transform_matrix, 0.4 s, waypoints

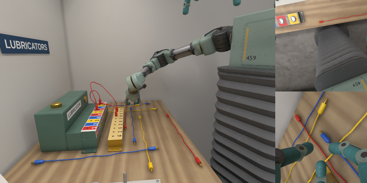R 392 -596 77, -20 -71 -67, 18 65 -74, 28, tips 0 -22 147, 19 11 147, -19 11 146. L 383 -23 518, 0 0 -100, 0 -100 0, 142, tips 0 82 147, 71 -41 147, -71 -41 147. Base. Camera 761 344 384, -39 -89 -23, -91 41 -3
right matrix: -0.962 0.185 -0.201 0.392 0.273 0.647 -0.712 -0.596 -0.002 -0.740 -0.673 0.077; gripper: 0.028; thumb: 0.000 -0.022 0.147; index: 0.019 0.011 0.147; middle: -0.019 0.011 0.146
left matrix: 1.000 0.000 -0.003 0.383 0.000 -1.000 0.001 -0.023 -0.003 -0.001 -1.000 0.518; gripper: 0.142; thumb: 0.000 0.082 0.147; index: 0.071 -0.041 0.147; middle: -0.071 -0.041 0.147
base: 0.000 0.000 0.000

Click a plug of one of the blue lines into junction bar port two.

right matrix: -0.966 0.174 -0.193 0.391 0.260 0.633 -0.729 -0.597 -0.004 -0.754 -0.657 0.061; thumb: 0.000 -0.022 0.146; index: 0.019 0.011 0.146; middle: -0.019 0.012 0.147
left matrix: 1.000 0.001 -0.002 0.383 0.001 -1.000 0.000 -0.023 -0.002 0.000 -1.000 0.518
